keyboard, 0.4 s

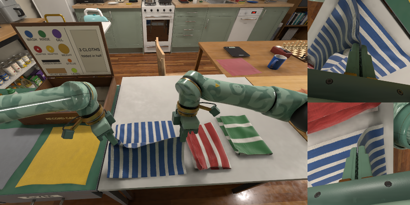R 109 430 232, 0 97 -26, 7 -26 -96, 2. L -149 432 221, 28 95 -16, -53 29 80, 2. Base. Head 0 46. Camera 1294, 0 72 70, 100 0 0

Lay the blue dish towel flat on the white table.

R> a4 f5 w27 k3 x2 L> a4 f5 w27 k4 q8 j4 x2
